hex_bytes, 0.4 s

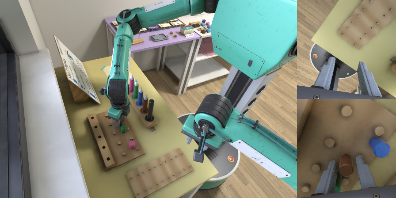R -79 699 510, 0 100 0, 38 0 92, 34. L 202 531 308, 10 98 15, -84 0 54, 40. Base. Camera 733, 6 72 69, 100 -8 0

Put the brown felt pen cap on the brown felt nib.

8018007F5800800800FFF800800800800800800A36800800800
